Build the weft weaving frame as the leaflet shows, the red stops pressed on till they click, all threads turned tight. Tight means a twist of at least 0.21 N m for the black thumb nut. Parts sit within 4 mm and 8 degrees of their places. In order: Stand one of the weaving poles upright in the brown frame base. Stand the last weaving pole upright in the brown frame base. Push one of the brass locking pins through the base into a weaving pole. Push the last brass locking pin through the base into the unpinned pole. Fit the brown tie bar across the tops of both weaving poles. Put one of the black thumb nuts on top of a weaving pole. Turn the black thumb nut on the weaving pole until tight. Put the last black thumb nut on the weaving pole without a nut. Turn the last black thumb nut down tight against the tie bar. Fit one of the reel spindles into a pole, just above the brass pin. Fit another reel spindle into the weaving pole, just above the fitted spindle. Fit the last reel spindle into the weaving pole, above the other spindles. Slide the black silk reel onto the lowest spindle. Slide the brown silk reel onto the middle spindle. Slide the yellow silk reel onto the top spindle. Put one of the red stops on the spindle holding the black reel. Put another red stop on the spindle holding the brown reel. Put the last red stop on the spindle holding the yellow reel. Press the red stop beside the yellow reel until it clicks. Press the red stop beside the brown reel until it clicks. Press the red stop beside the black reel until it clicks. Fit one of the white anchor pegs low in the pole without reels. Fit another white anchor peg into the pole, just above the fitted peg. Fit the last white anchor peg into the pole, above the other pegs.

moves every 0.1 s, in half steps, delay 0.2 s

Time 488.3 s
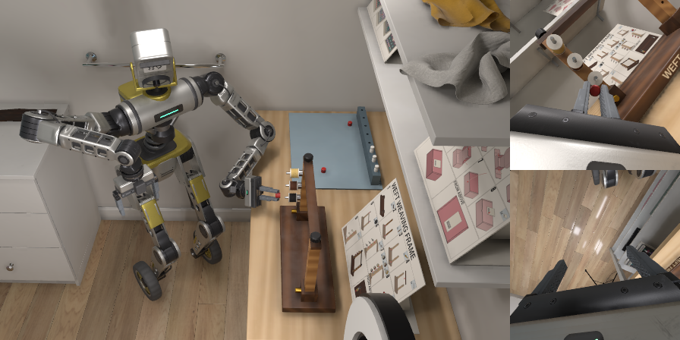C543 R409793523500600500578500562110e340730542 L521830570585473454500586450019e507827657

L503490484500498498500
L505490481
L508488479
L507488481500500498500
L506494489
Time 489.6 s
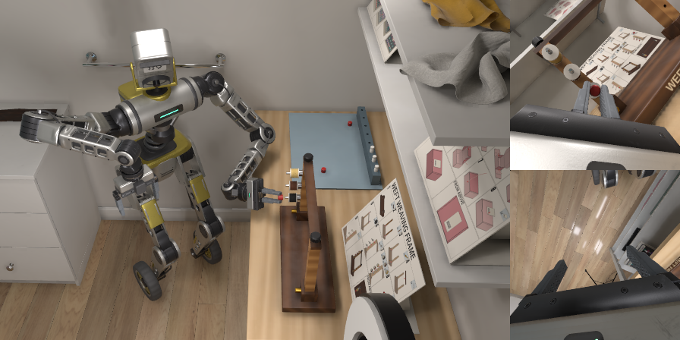C543 R409793523500600500578500562110e340730542 L523826564585472455502587450019e507826653

L506500499
L506500499
L506500499
L508500499
L510500500
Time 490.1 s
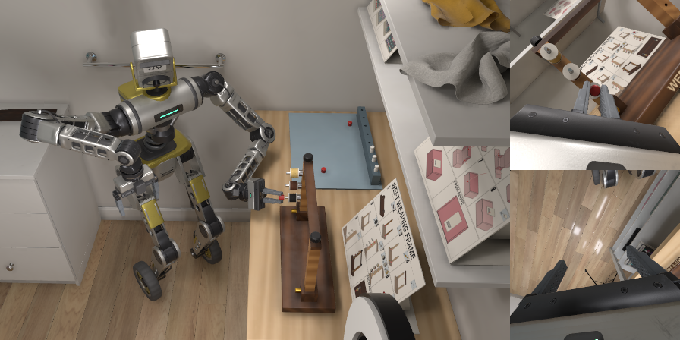C543 R409793523500600500578500562110e340730542 L525826564585472455502587450019e507826653

L510500500
L510500500
L510498500
hold
hold
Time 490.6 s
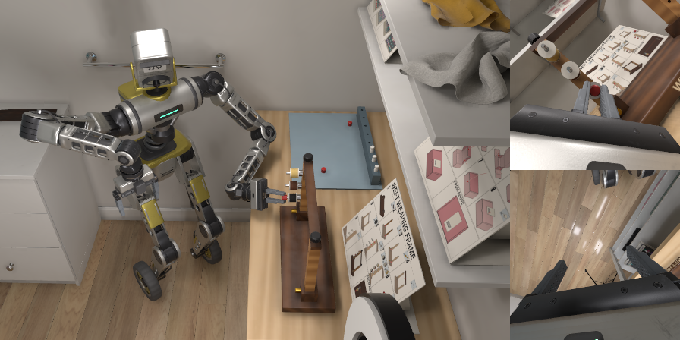C543 R409793523500600500578500562110e340730542 L527826564585472455502587450019e508825653

hold
L500500500500500500521
hold
hold
hold
L496502501
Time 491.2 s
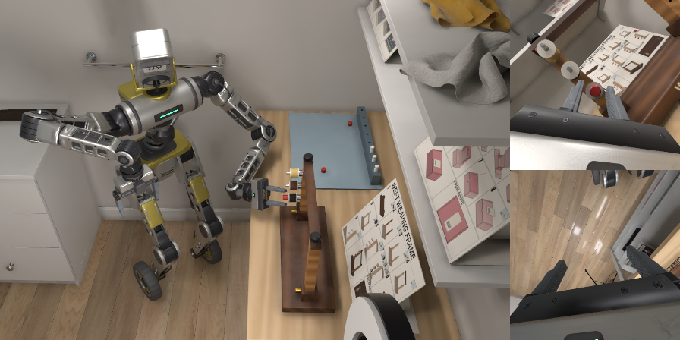C543 R409793523500600500578500562110e340730542 L528826564585472455502587450040e508825654

L489502502
L479504506
L464506510
L464508520498498502500
L478508533495494505500
L506506550492488511500e502502521
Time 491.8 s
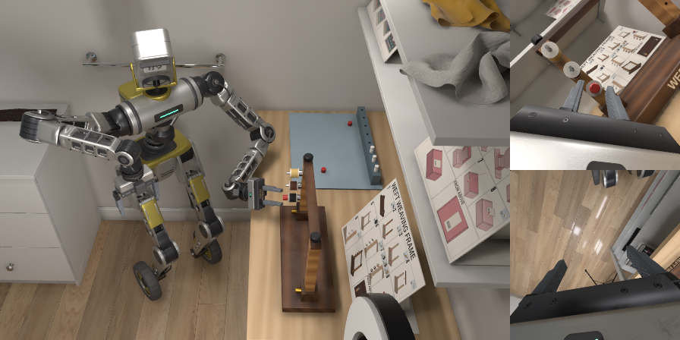C543 R409793523500600500578500562110e340730542 L522827566585472455502586450040e506827654

L537504565487484514500
L562504576483480517500
L575504584480478519500
L578504587480478519500
L578504587480478519500e507488562
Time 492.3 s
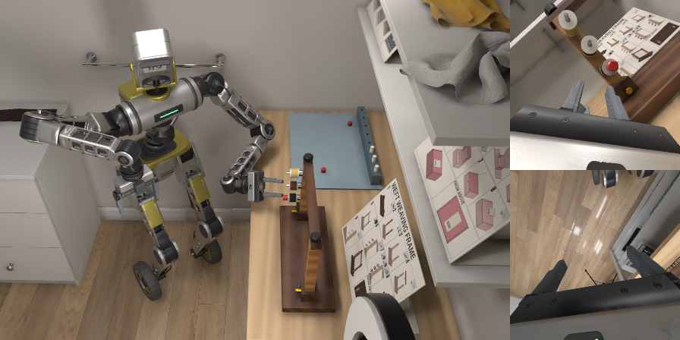C543 R409793523500600500578500562110e340730542 L529829583593479471499580440040e509826665

L577504584480478521500e506488560
L576504586480478521500
L576504586480476519500
L574506586480476521500
L572508588482476523500
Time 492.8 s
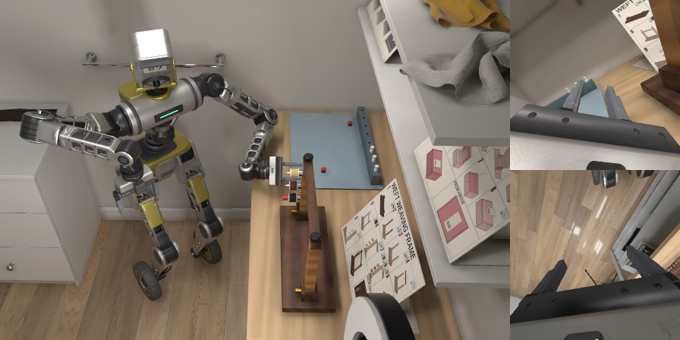C543 R409793523500600500578500562110e340730542 L549830605599492491499568427040e511822679

L570510589484478524500
L568512589484478524500
L567510591482476523500
L568510589481476525500
L566512589483478526500
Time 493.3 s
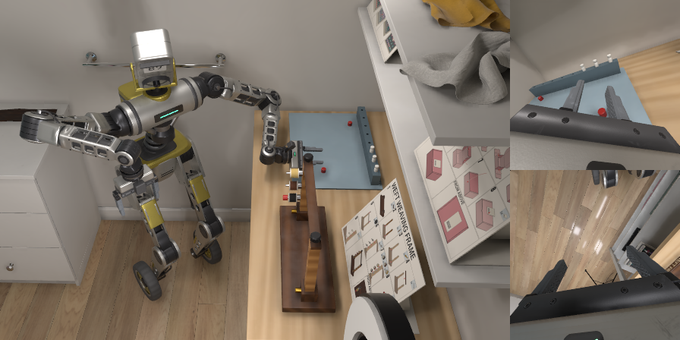C543 R409793523500600500578500562110e340730542 L570832632598516514504553415040e514807696

L566512589483478526500
L566512589483478526500
L560512588481478525500
L552510586480478523500
L544508585478478523500
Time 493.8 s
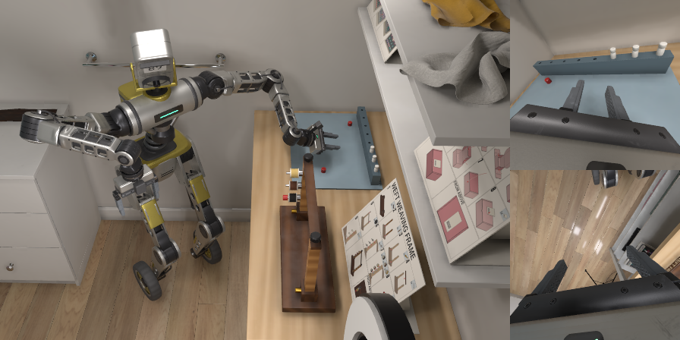C543 R409793523500600500578500562110e340730542 L588836657586542529512540409040e516788706

L534506583478478523500
L527504580476480520500
L525504579474480520500
L522502581474478520500
L523502579475478518500
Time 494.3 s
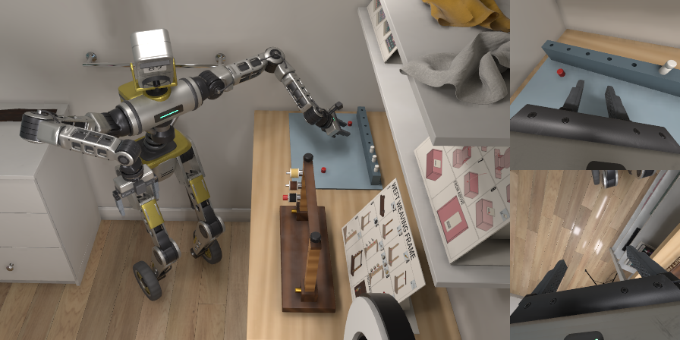C543 R409793523500600500578500562110e340730542 L599837681569564533525523406040e517765707

L523504577475478518500
L521506577475480518500
L519512566477482516500
L515518553481486513500
L510522536488490510500
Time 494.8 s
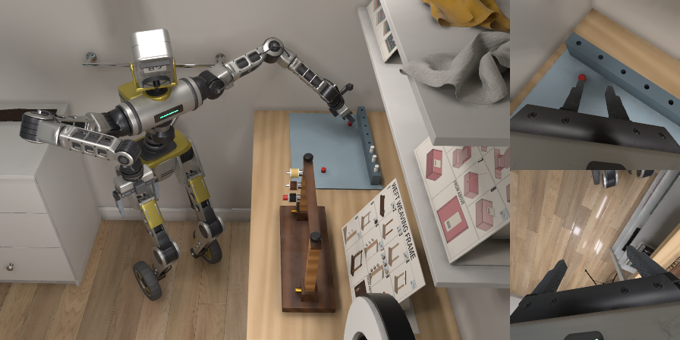C543 R409793523500600500578500562110e340730542 L605838702551582527541505409040e516762708

L503522519495494505500
L499516506498498502500
hold
hold
L500500500
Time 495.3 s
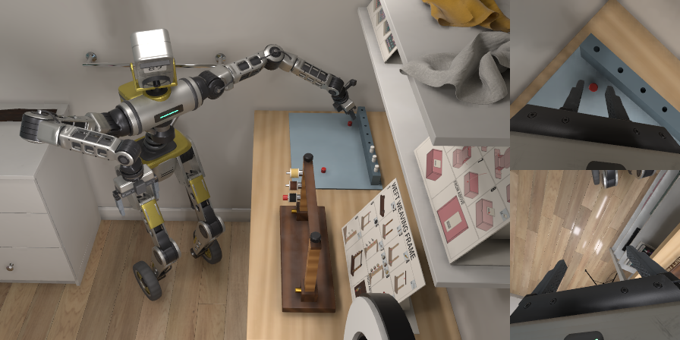C543 R409793523500600500578500562110e340730542 L607843709544587523547500412040e516768708

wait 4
L502506500
L502512500
L504524501
L504532501
L504538501
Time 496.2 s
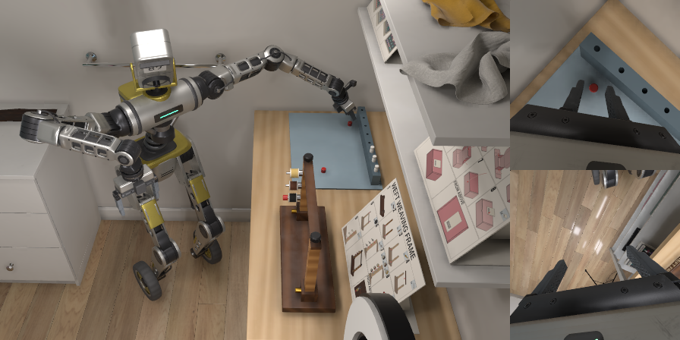C543 R409793523500600500578500562110e340730542 L607845709544587523547500412040e517772708

L506536501
L504528501
L502516500500498500500
hold
L500502500
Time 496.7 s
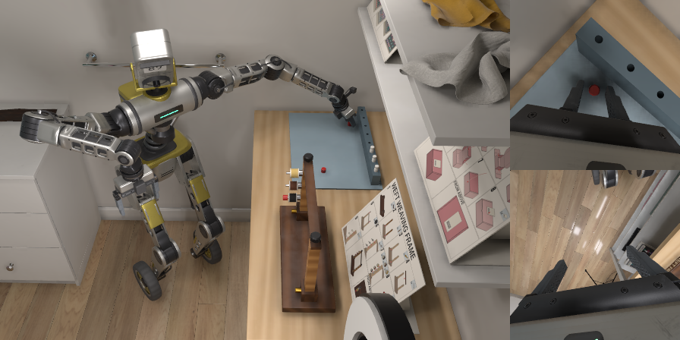C543 R409793523500600500578500562110e340730542 L608854709544587523547500412040e517781707

hold
hold
L500500500500500500460
hold
hold
hold
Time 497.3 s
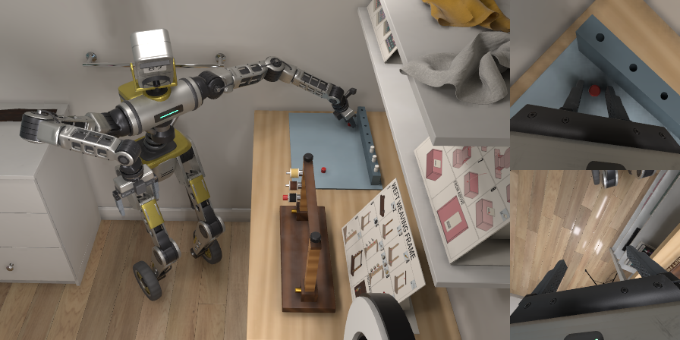C543 R409793523500600500578500562110e340730542 L608854709544587524548500412021e517782707

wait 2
L500492500
L500480500
L500464498500500498500
L497452493500502498500
L491444480503506494500
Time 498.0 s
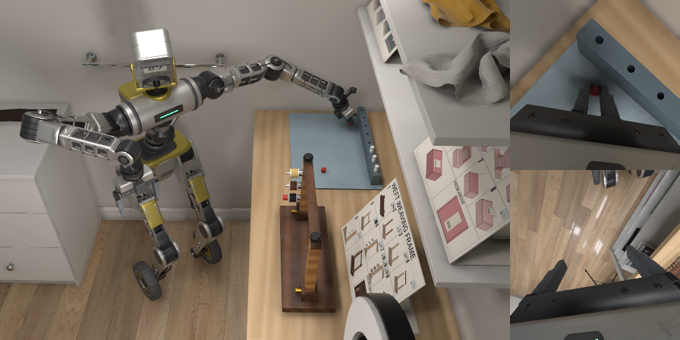C543 R409793523500600500578500562110e340730542 L608851709544587524548500412019e517777707

L485446461508508489500
L476458439511512484500
L469470420514516480500
L463476410516518478500e492464497
L462476404514520476500
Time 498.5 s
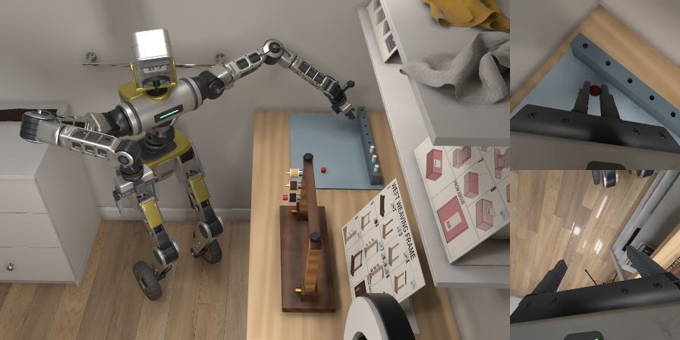C543 R409793523500600500578500562110e340730542 L605839701553581525542501409019e516760707

L464476402515520474500
L464476402517520473500
L462478402517520473500
L460478402515522472500
L453480407517520473500
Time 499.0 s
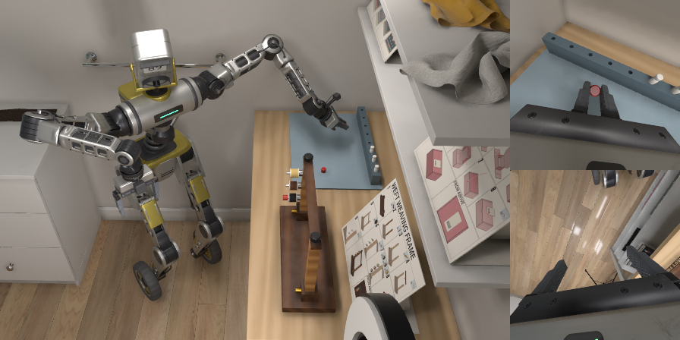C543 R409793523500600500578500562110e340730542 L594831672576560525524510403019e516760707

L448484412517518473500
L441488417519518473500
L437490418519518473500e488628478
L433492417519518473500
L431494417519518473500
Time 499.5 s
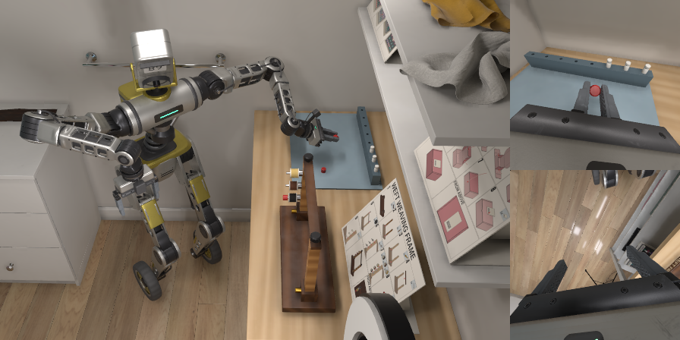C543 R409793523500600500578500562110e340730542 L581827649591537517510520403019e516786707

L429494417519518473500
L430492415519518471500
L430492415519518471500
L430492415519518473500
L430490415519518473500
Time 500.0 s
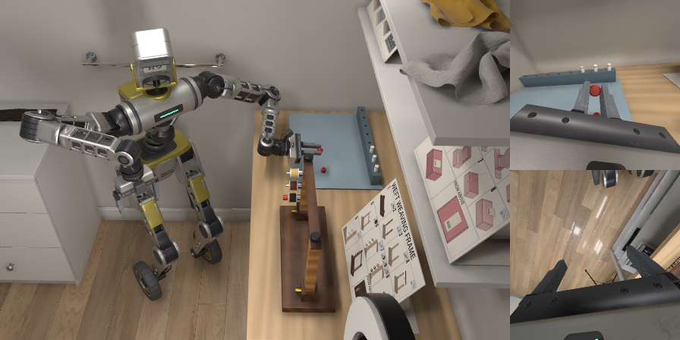C543 R409793523500600500578500562110e340730542 L561824623600507504501537407019e512815691

L430488413519518473500
L430486413519518473500
L430486413519518473500
L430488413519518473500
L430488413519518475500
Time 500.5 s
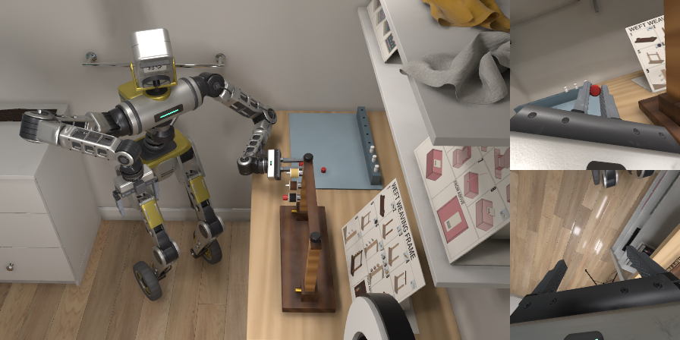C543 R409793523500600500578500562110e340730542 L541821599598483487498554416019e508826674

L432488415519518475500
L437488420517518474500e491506446
L453490431514516480500e498500455
L473492447511510486500
L491494468506506491500
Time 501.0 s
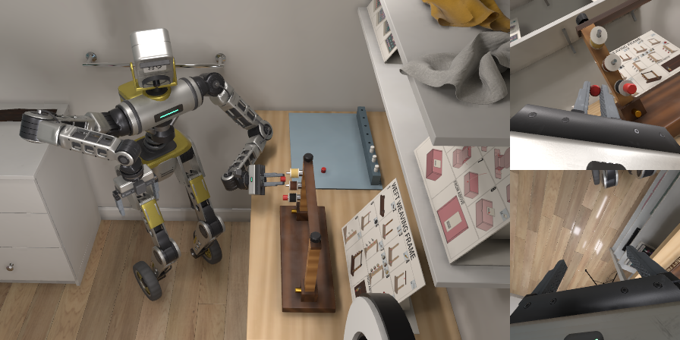C543 R409793523500600500578500562110e340730542 L523817576587464467500568426019e505829658

L503494484503504496500
hold
hold
hold
hold
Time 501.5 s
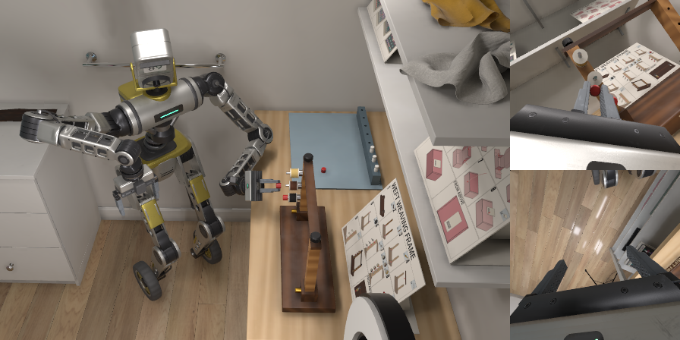C543 R409793523500600500578500562110e340730542 L521816569584461462501571429019e505829656

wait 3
L501496496
L501492492
L504486487
L507482485
L507482483500502502500
L507486485
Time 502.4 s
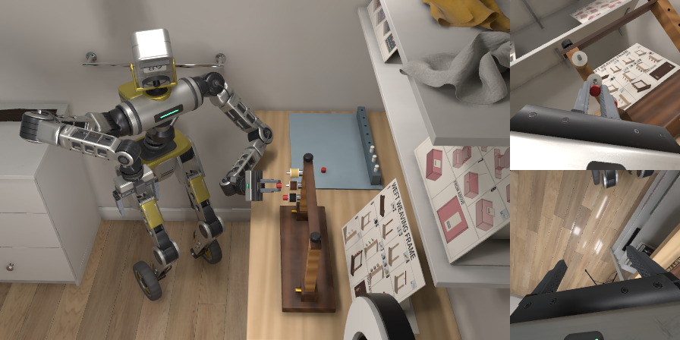C543 R409793523500600500578500562110e340730542 L522814568584461462501571429019e505829654

L504490490
L503496496
hold
L502500500
hold
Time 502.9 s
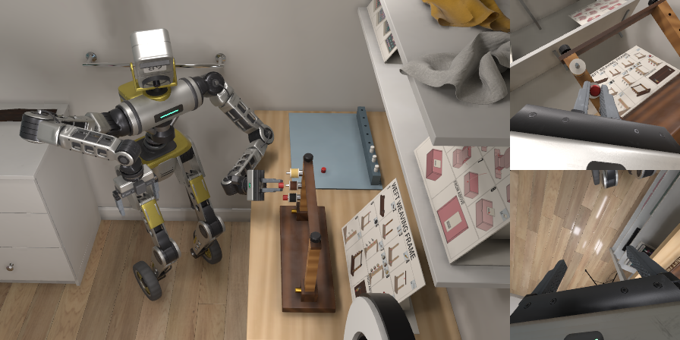C543 R409793523500600500578500562110e340730542 L524811565584461461500571429019e506828652

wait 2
L502500500
L504500501
L506498501
L506498501
L506500499
L506500499
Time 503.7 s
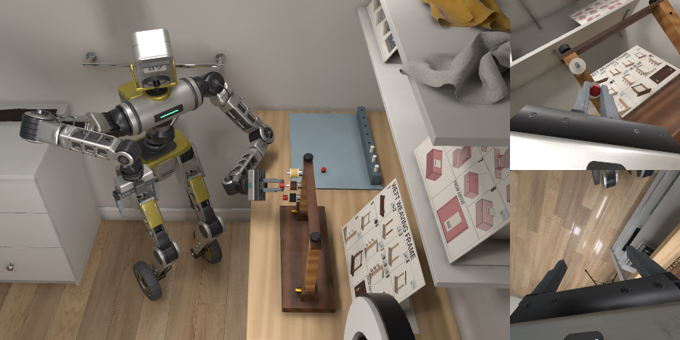C543 R409793523500600500578500562110e340730542 L525811565584461461500571429019e506827653

L508500499
L510500500
L510500500
L508500499
hold
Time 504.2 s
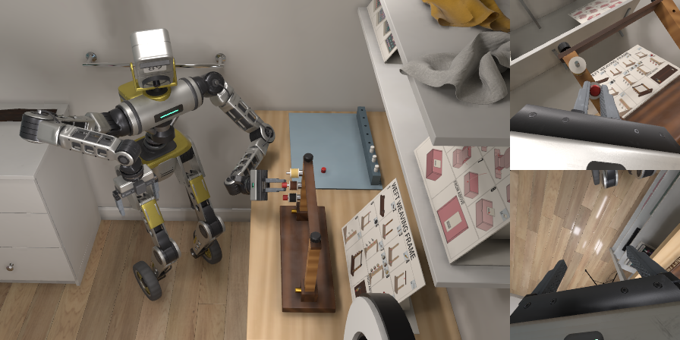C543 R409793523500600500578500562110e340730542 L527811565584461462500571429019e507827653

L502500500
hold
hold
L502500500500500500521
hold
hold
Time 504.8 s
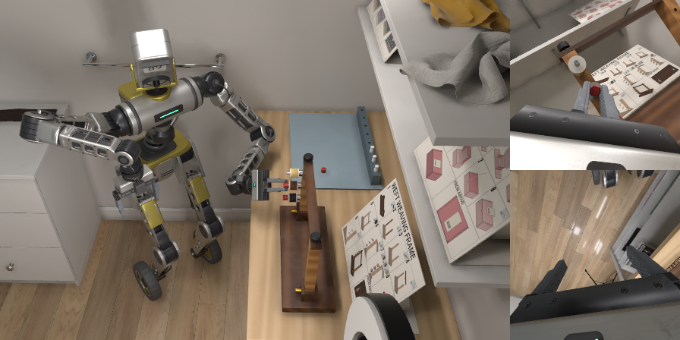C543 R409793523500600500578500562110e340730542 L528811565584461461500571429037e507826653

hold
L496500501
L489502502
L477506504
L464508508
L463510516499498504500
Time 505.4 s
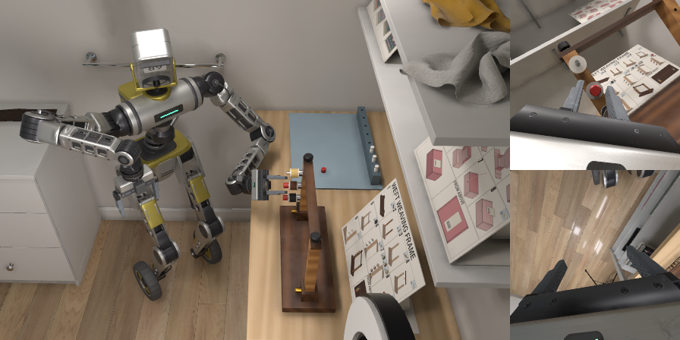C543 R409793523500600500578500562110e340730542 L526811565584461461500571429040e506827653

L472512523496496510500
L491514531493494515500
L516516537488492520500
L537516545485488526500
L548516549486488532500e507496528
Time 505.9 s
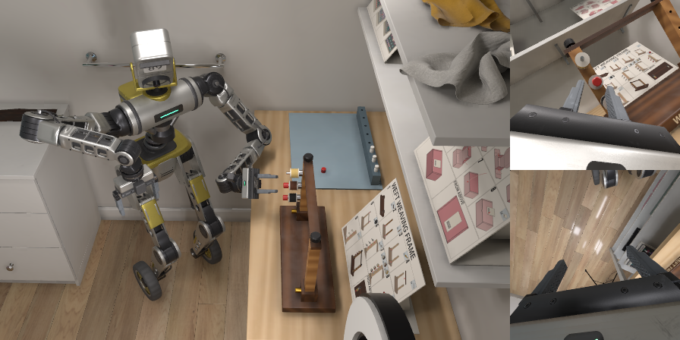C543 R409793523500600500578500562110e340730542 L520814570587466464497569428040e503830655

L550516549486488532500e511494530
L550516551484486532500e509496532
L550518551484486532500
L548518551486488532500
L546518551486488532500
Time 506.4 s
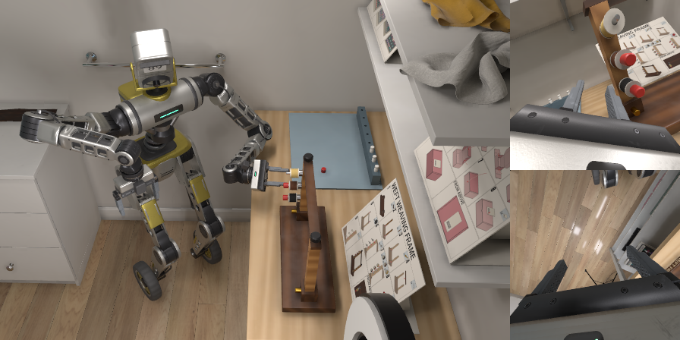C543 R409793523500600500578500562110e340730542 L533819585598491480488554417040e505830665

L546518551486486532500
L544520548486486534500
L544520548486486534500
L542520550488486532500
L542520552488488532500
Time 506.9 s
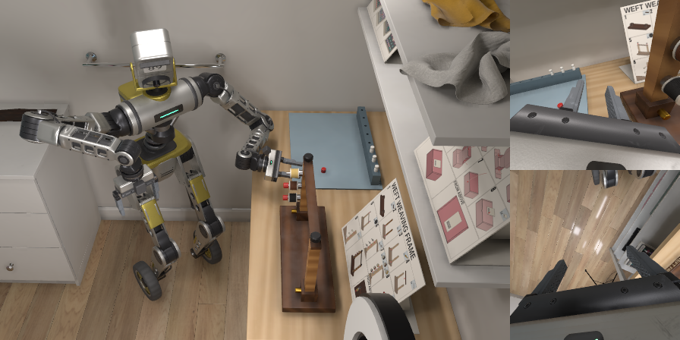C543 R409793523500600500578500562110e340730542 L546824599597520491484537408040e506827674

L542520552486488532500
L542522552486486532500
L541524554486486532500
L541526558486488532500
L541526558484488532500
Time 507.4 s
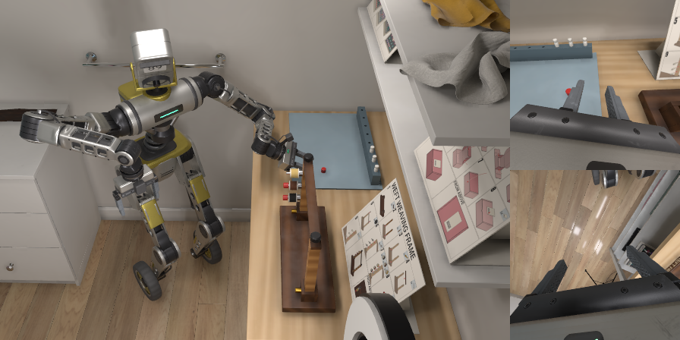C543 R409793523500600500578500562110e340730542 L557830614587549498487520403040e507823685

L539528556484488532500
L534530547487490528500e491494529
L526534537490492521500
L518532525493494515500
L510524514497496508500
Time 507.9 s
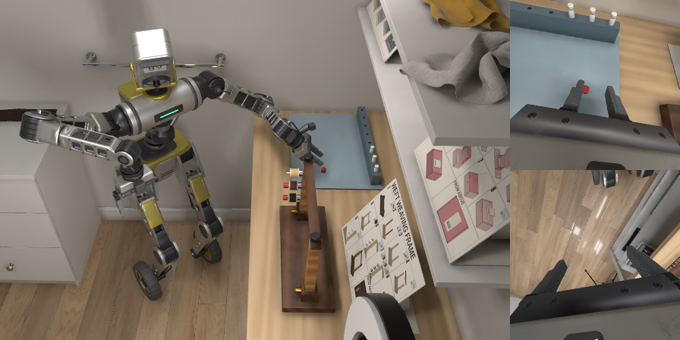C543 R409793523500600500578500562110e340730542 L568838628571571498494503400040e505820695

L503516507
hold
L500502500
hold
hold
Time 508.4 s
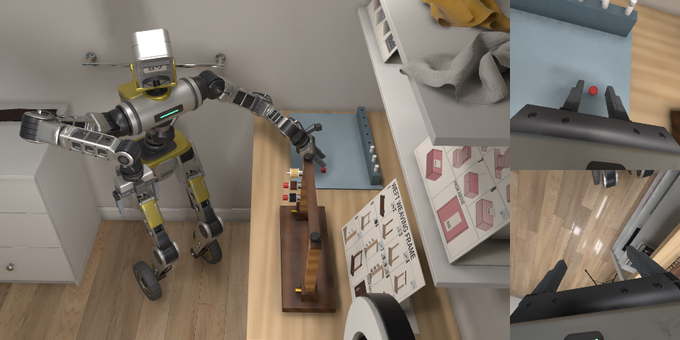C543 R409793523500600500578500562110e340730542 L569843631567574498497500400040e504820697

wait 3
L502504500
L504512499500500502500
L504524499
L506532499
L506538499
L506534499
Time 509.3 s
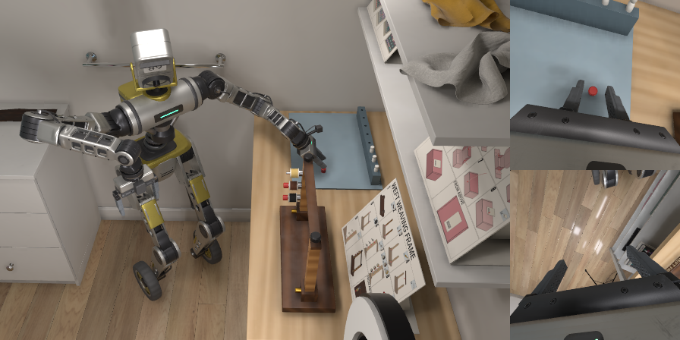C543 R409793523500600500578500562110e340730542 L570847631566575498497500400040e504821696

L506526499
L504516499
hold
hold
L500500500
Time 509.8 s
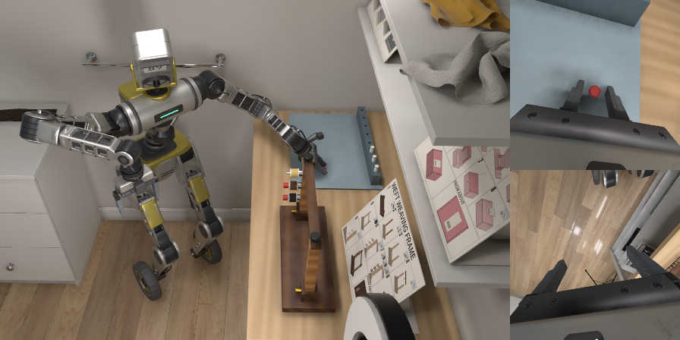C543 R409793523500600500578500562110e340730542 L572854631566575498497500400040e502823696

hold
L500500500500500500460
hold
hold
hold
hold
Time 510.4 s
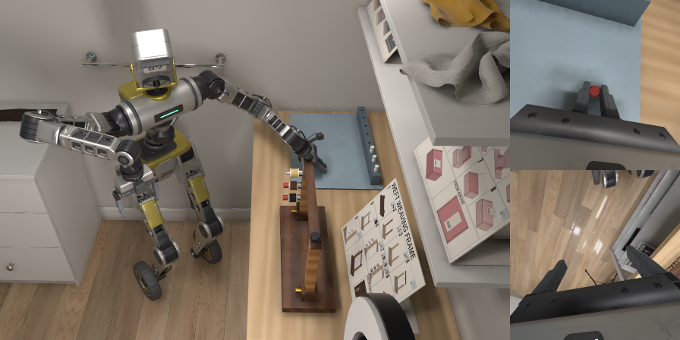C543 R409793523500600500578500562110e340730542 L572854631566575498497500400019e502823696

hold
L500492500
L500480500
L500462500e507496495
L498450498501500496500
L492446490500498490500
L487446483499498484500
L480456472500500476500
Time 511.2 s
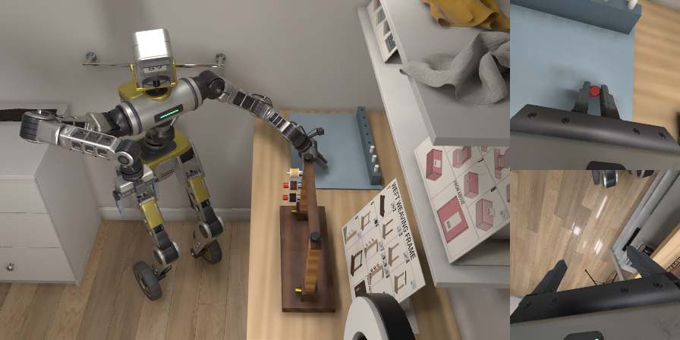C543 R409793523500600500578500562110e340730542 L571845630568573498497500400019e504821695

L476466465500500467500
L470470462498500463500
L468472460496500463500
L466472460498500463500
L464470459499500461500
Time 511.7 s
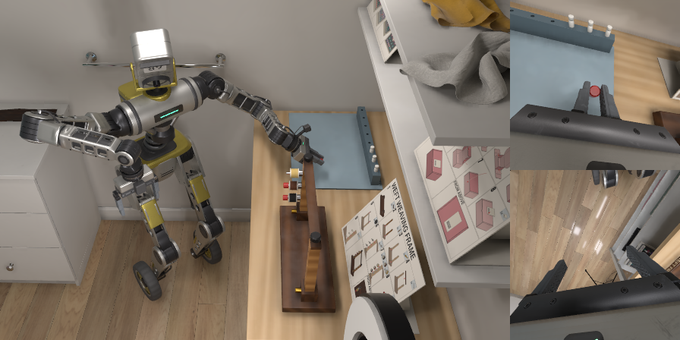C543 R409793523500600500578500562110e340730542 L565834622586552498497500400019e504824691

L461470459499500461500
L457468458501498462500
L452468459503498462500
L450466459503498462500
L449464457503498462500
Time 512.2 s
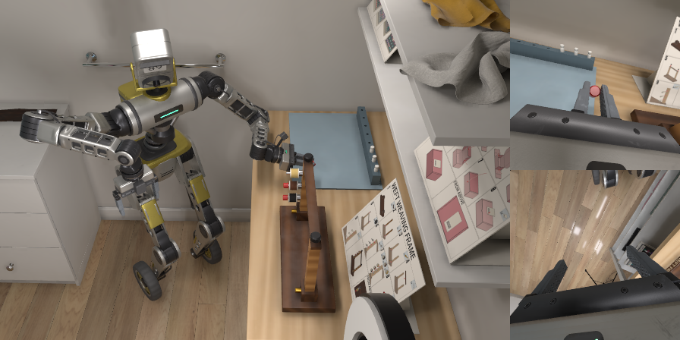C543 R409793523500600500578500562110e340730542 L555826611598521498498501400019e501830683

L447464454503498462500
L445468452503498462500
L446470446501500462500
L450472436499502461500
L451474431498502463500
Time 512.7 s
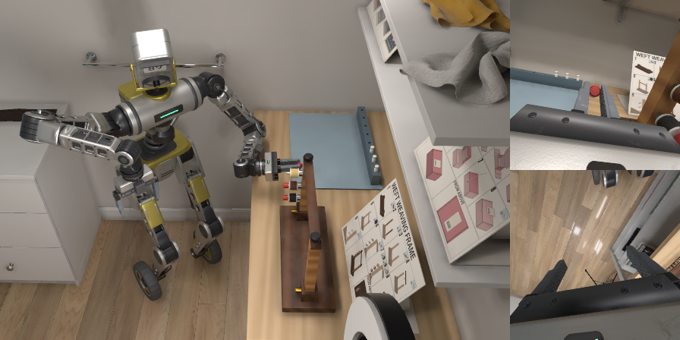C543 R409793523500600500578500562110e340730542 L539816597598482500501504400019e497836666

L452476429498502463500
L452476429496504463500
L454478429496504463500
L457478432498504465500
L470478442499504471500
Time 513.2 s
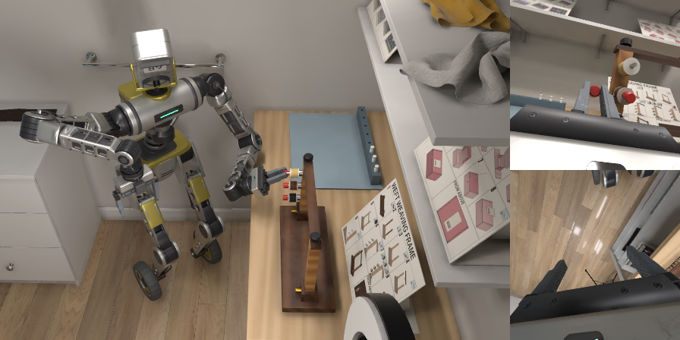C543 R409793523500600500578500562110e340730542 L527810579587451499500502400019e494836650

L485482457498504479500
L498488475498502487500
L506492489
hold
hold
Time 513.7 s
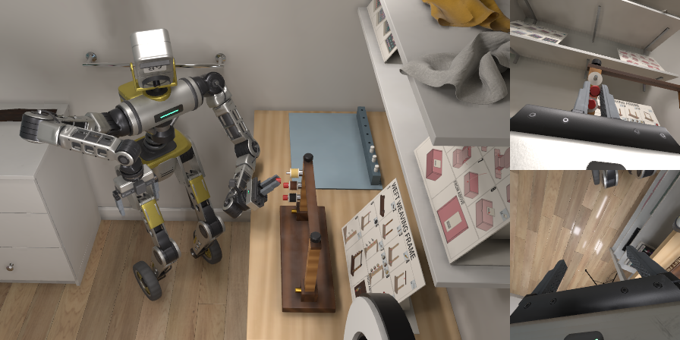C543 R409793523500600500578500562110e340730542 L521804565572431499498500400019e492832637

hold
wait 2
L500500500500500498500
hold
hold
L502492500
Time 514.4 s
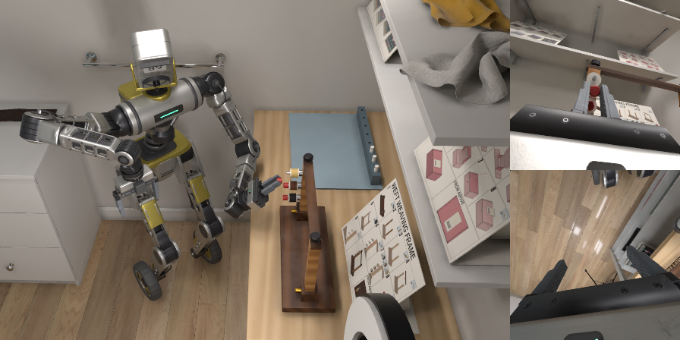C543 R409793523500600500578500562110e340730542 L521804565572431498498500400019e492832637

L502486500
L504476501500500498500
L504468501
L506468501501500496500
L506474501
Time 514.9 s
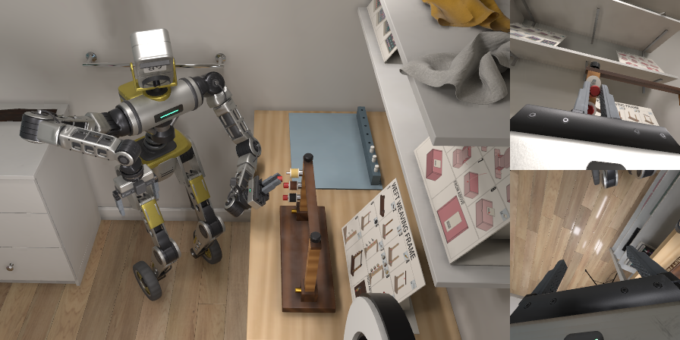C543 R409793523500600500578500562110e340730542 L522800565571430498498501400019e494831637

L506482501
L504492501500502500500
L502498500
hold
hold
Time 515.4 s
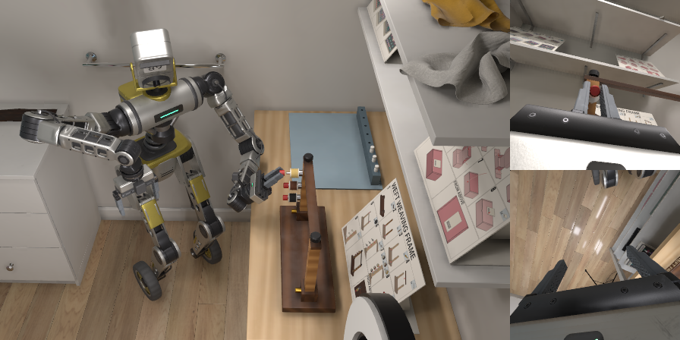C543 R409793523500600500578500562110e340730542 L523795566570429498497501400019e496830638

hold
L502502500
L504502499
L506500499
L506498499
L508500501
L508500501
